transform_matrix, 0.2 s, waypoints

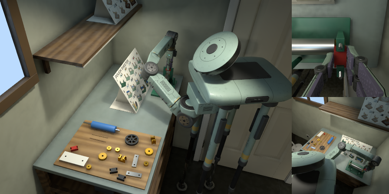R 234 -536 144, 0 0 -100, -43 -90 0, 22. Base. Camera 653 1026 1082, -13 -78 -61, -99 14 3
matrix: 0.903 -0.429 0.004 0.234 -0.429 -0.903 -0.001 -0.536 0.004 0.000 -1.000 0.144; gripper: 0.022
base: 0.000 0.000 0.000

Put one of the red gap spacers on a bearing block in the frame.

matrix: 0.903 -0.429 0.001 0.233 -0.429 -0.903 0.001 -0.535 0.001 -0.001 -1.000 0.117; gripper: 0.012
